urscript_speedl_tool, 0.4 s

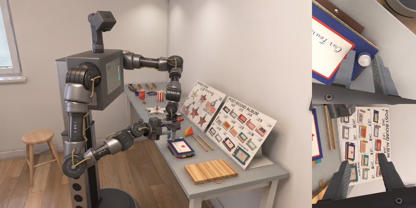R 76 535 1110, 83 16 54, 8 -98 17, 43. L 101 687 1271, 0 100 0, -65 0 76, 28. Base. Camera 731, 0 34 94, 100 -1 0

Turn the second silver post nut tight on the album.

speedl(in_tool([0.000, 0.000, 0.000, 0.00, 0.00, 0.00]), a=5) # right
rq_move(155) # right
speedl(in_tool([-0.001, 0.000, -0.001, -0.01, -0.01, -1.97]), a=5) # left
rq_move(190) # left
set_base([0.000, 0.000, 0.000])
